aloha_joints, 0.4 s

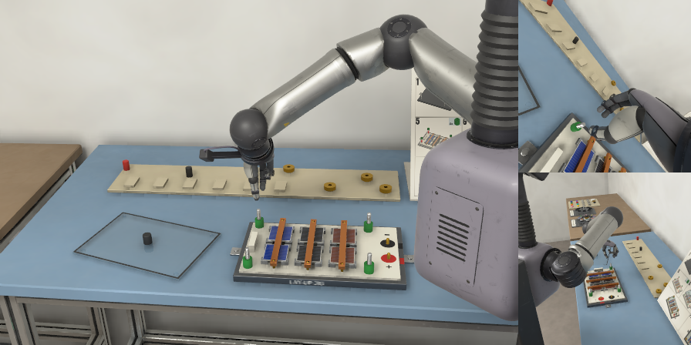R joints 115 9 52 88 84 80 -56, 551 -31 105, 1 -3 -100, 65 -76 3, 25, tips 12 21 105, 20 58 106, 5 58 106, -9 34 55. Torso joints 793. Base. Camera -297 663 694, 69 -57 -45, -65 -75 -5
[2.007, 0.160, 0.912, 1.531, 1.467, 1.400, -0.975, 0.30, 0.012, 0.021, 0.105, 0.020, 0.058, 0.106, 0.005, 0.058, 0.106, -0.009, 0.034, 0.055, 0.793, 0.000, 0.000, 0.000]

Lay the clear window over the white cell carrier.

[2.000, 0.153, 0.911, 1.514, 1.468, 1.399, -0.983, 0.31, 0.013, 0.021, 0.105, 0.020, 0.058, 0.106, 0.005, 0.059, 0.106, -0.009, 0.034, 0.055, 0.793, 0.031, 0.010, 0.000]
